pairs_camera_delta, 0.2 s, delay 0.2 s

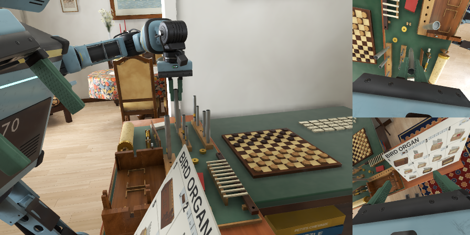R -139 9 247, 54 76 36, -4 46 -89, 110. L -1 -70 779, 4 93 36, -100 7 -5, 15. Base. Camera 453, -5 -93 -36

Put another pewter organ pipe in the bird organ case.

R: position x=+0 y=+0 z=+0 rotation rx=+0.0 ry=+0.0 rz=-0.1 | L: position x=+5 y=+37 z=-89 rotation rx=-0.3 ry=-2.8 rz=-0.9 grip=-15 | base forward=+0 left=+0 turn_left=+0.0
